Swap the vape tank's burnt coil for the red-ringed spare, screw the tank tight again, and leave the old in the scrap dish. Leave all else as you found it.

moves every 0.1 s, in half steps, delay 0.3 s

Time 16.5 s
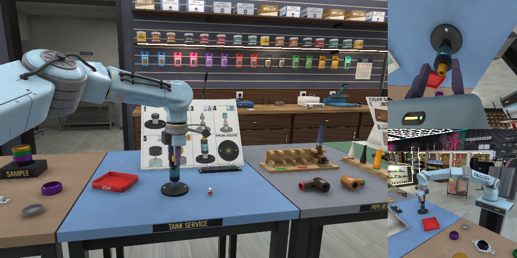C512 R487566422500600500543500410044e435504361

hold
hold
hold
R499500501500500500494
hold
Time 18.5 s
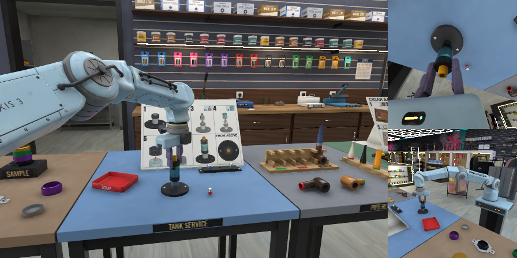C512 R487566430501600499545500589031e450505358

R483500500501390501500
R483500497503390500500
R485500493503390500500
R486500491501390501500
R489500489501390501500
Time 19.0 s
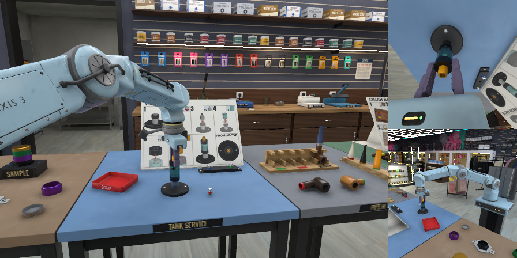C512 R483566430501600499447501585031e450501357

R493500487501388501500
R495500486500390503500
R497500486501390501500
R500500486501390501500
R504498487500390503500
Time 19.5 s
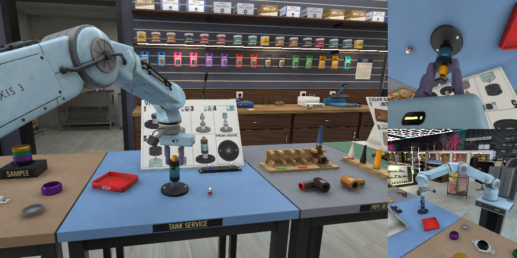C512 R482566426501600500400501498031e453493354

R506498489500388503500
R509498492501392501500
R510498493501394501500
R511498497501394501500
R513498499501394501500
